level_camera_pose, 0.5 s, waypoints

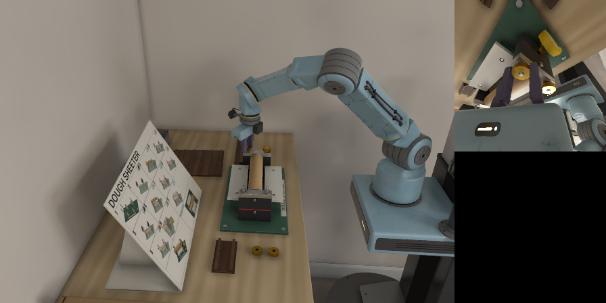R 71 659 1182, 0 100 0, 62 0 79, 27. Base. Camera 783, 0 50 87, 100 1 0
R518665545500600500562500579027 B500500500

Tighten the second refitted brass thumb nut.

R518665545500600500565500576040
